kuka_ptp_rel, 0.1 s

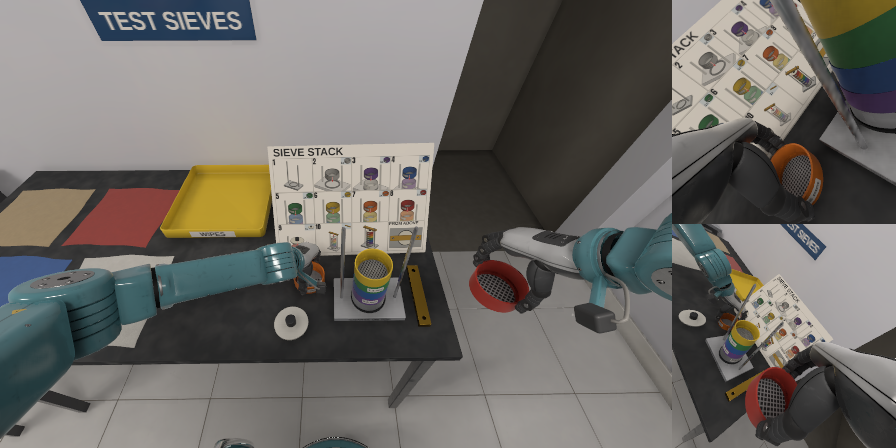R joints 7 57 -3 144 53 -84 26, 354 -261 1050, 0 0 -100, 93 37 0, 73, tips 15 5 124, 21 92 126, 4 92 126. L joints 56 22 -89 78 22 -49 65, 515 68 813, 0 0 -100, -97 26 0, 76, tips 15 0 124, 21 -92 126, 4 -91 125. Torso joints 393. Base. Head 0 48. Camera 120 0 1447, 67 0 -74, 0 -100 0

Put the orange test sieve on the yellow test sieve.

R: GRIP(57.7)
L: GRIP(62.6)
L: SET_thumb({thumb_x 0.5, thumb_y -8.0, thumb_z 0.0})
L: SET_index({index_x 0.0, index_y 5.9, index_z 0.5})
L: SET_middle({middle_x 0.7, middle_y 3.2, middle_z -0.5})
